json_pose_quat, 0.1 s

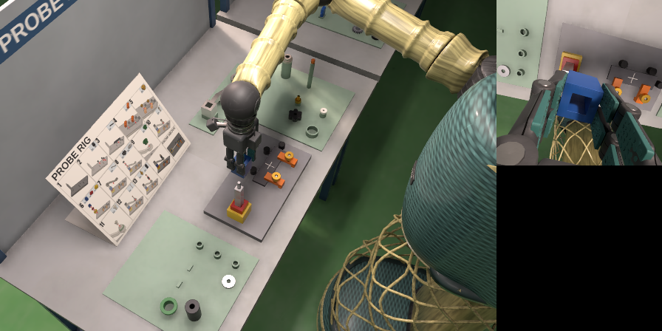R 623 64 267, -1 -1 -100, -24 -97 1, 40. Base. Camera 401 727 1281, 16 -53 -83, -95 -31 1
{"arm": {"position": [0.623, 0.064, 0.267], "rotation": [0.004, 0.992, -0.122, -0.002], "gripper": 0.040}, "base": [0.000, 0.000, 0.000]}

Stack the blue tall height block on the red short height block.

{"arm": {"position": [0.621, 0.086, 0.242], "rotation": [0.004, 0.995, -0.100, -0.002], "gripper": 0.027}}
